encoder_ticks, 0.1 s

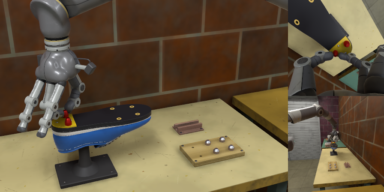R joints -15 64 31 55 -52 81 -94, 700 350 183, 0 0 -100, -38 93 0, 14, tips 0 -20 158, 30 123 159, 0 18 161, -30 123 159. Torso joints 827. Base. Camera -113 767 626, 70 -59 -41, -65 -76 -1
1877,2773,2396,2669,1453,2965,981,14,0,-20,158,30,123,159,0,18,161,-30,123,159,827,0,0,2048

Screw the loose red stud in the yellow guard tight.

1893,2780,2433,2672,1413,2975,782,14,0,-19,158,30,125,157,0,18,160,-30,124,158,826,0,0,2048
